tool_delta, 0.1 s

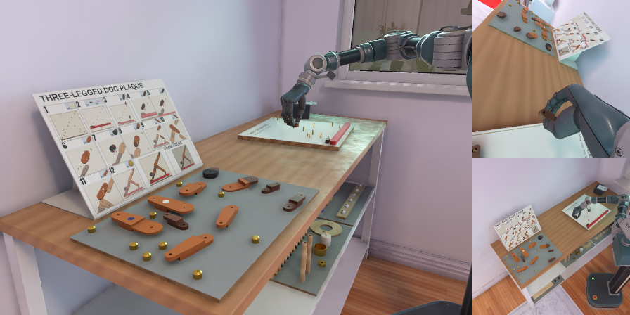R 212 271 1276, 1 100 0, -84 0 -54, 12, tips 15 32 124, 24 59 125, 7 60 125, -10 42 56, -22 41 51. Base. Camera 368, 0 31 95, 100 0 0

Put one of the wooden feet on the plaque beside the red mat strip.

R501500500500500500488t502520493i498491496m499490495r500500500l501499501 B471486475
